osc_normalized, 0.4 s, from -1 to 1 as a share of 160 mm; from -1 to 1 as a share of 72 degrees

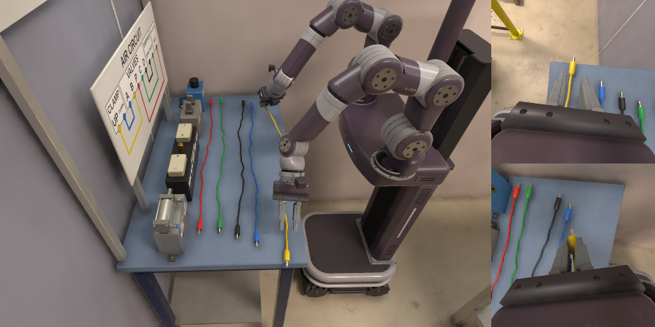R 425 -250 82, 27 -54 -80, -92 -38 -5, 14. L 389 356 75, 8 66 -75, 100 -10 1, 27. Base. Camera 498 835 787, 1 -72 -70, -100 1 -2

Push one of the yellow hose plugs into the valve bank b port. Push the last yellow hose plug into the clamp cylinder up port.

[0.001, 0.001, 0.000, 0.000, 0.000, 0.000, 1.00, 0.026, 0.226, -0.250, 0.000, 0.008, 0.007, 0.42, 0.000, 0.000, 0.000]
